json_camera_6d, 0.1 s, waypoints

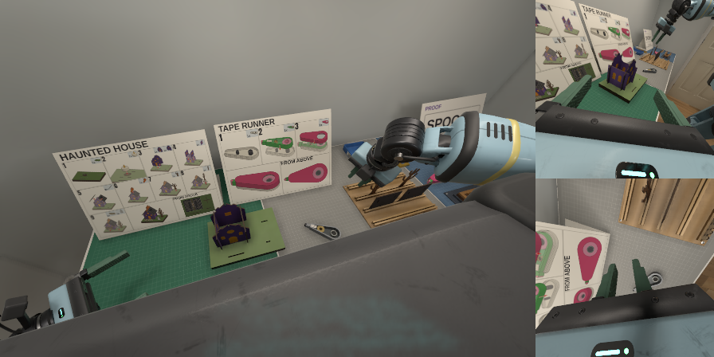R 275 0 587, -1 37 93, 67 69 -27, 27. L -302 216 423, 72 -43 55, 69 56 -46, 109. Base. Camera 623, 0 -65 -76
{"right": {"position": [0.275, 0.000, 0.587], "rotation": [0.740, -0.620, 0.259, 0.672, 0.690, -0.269], "gripper": 0.027}, "left": {"position": [-0.302, 0.216, 0.423], "rotation": [0.107, -0.708, -0.699, 0.686, 0.561, -0.463], "gripper": 0.109}, "base": [0.000, 0.000, 0.000]}

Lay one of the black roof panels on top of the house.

{"right": {"position": [0.300, -0.001, 0.589], "rotation": [0.792, -0.555, 0.254, 0.611, 0.724, -0.322], "gripper": 0.027}, "left": {"position": [-0.302, 0.217, 0.424], "rotation": [0.108, -0.708, -0.698, 0.686, 0.561, -0.463], "gripper": 0.109}, "base": [0.000, 0.000, 0.000]}
